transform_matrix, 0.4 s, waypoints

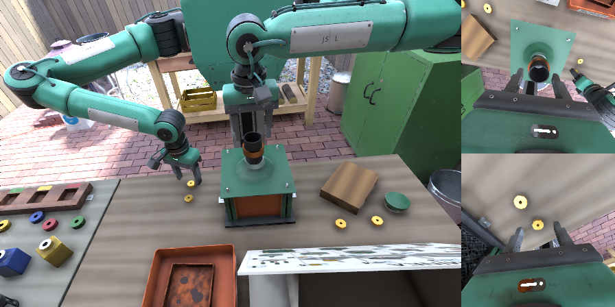R 404 -209 859, 0 1 -100, -39 -92 -1, 65. L 474 7 1067, 0 0 -100, 1 -100 0, 61. Base. Camera 912 -6 1392, -75 -8 -65, 0 99 -12
right matrix: 0.919 -0.394 0.002 0.404 -0.394 -0.919 0.005 -0.209 0.000 -0.005 -1.000 0.859; gripper: 0.065
left matrix: 1.000 0.010 -0.004 0.474 0.010 -1.000 -0.001 0.007 -0.004 0.001 -1.000 1.067; gripper: 0.061
base: 0.000 0.000 0.000

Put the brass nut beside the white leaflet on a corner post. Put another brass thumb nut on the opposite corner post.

right matrix: 0.918 -0.396 0.003 0.404 -0.396 -0.918 0.006 -0.209 0.001 -0.007 -1.000 0.859
left matrix: 0.985 0.170 -0.004 0.501 0.170 -0.985 0.001 0.055 -0.004 -0.001 -1.000 1.082
